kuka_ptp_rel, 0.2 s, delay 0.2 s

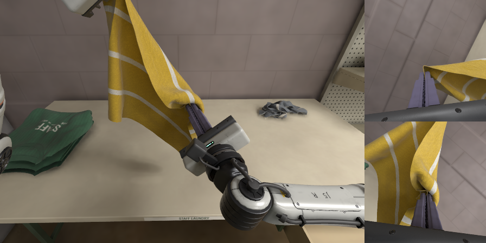R joints 66 33 -84 126 -22 -76 49, 561 -26 1115, 96 26 6, 17 -79 59, 2. L joints 82 17 -28 108 20 -99 -24, 606 150 1369, 98 -8 -18, -20 -55 -81, 2. Torso joints 358. Base. Head 0 34. Camera 159 0 1346, 83 0 -56, 0 -100 0

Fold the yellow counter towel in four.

R: PTP_REL {A1 5.96, A2 6.68, A3 0.51, A4 2.65, A5 10.38, A6 4.68, A7 -6.12}
R: GRIP(3.9)
L: PTP_REL {A1 -1.92, A2 3.00, A3 2.55, A4 1.11, A5 6.06, A6 1.34, A7 -5.49}
L: GRIP(4.0)
